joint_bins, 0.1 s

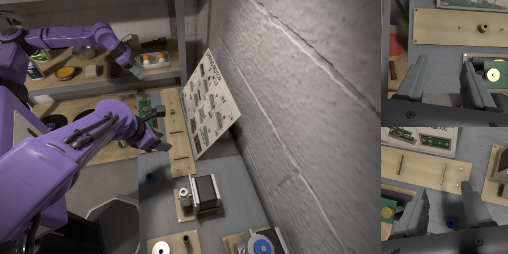R joints 154 24 44 130 86 53 72, 448 -82 218, 50 4 -87, 7 -100 -1, 45. L joints 128 84 55 115 73 72 -16, 523 344 188, 45 -22 -86, -44 -90 0, 45. Torso joints 780. Base. Camera 374 -417 721, 29 54 -79, 87 -49 -2

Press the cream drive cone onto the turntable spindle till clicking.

131 131 119 133 121 128 138 122 128 128 128 128 128 128 128 122 128 128 128 128
